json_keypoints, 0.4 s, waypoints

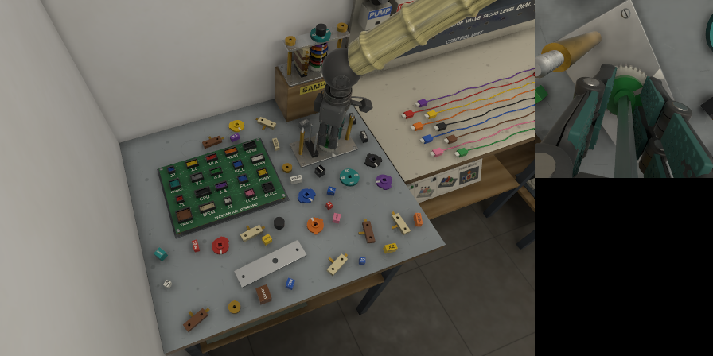R 746 -327 861, -1 0 -100, -36 93 0, 26. Base. Camera 396 246 1679, 39 -38 -84, -71 -70 -2
{"arm": {"points": [746.8, -326.7, 981.2, 754.6, -348.0, 861.1, 737.8, -305.1, 861.2]}, "base": [0.0, 0.0, 0.000]}

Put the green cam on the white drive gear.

{"arm": {"points": [748.0, -325.5, 1040.6, 755.3, -347.1, 920.6, 738.5, -304.3, 920.7]}}
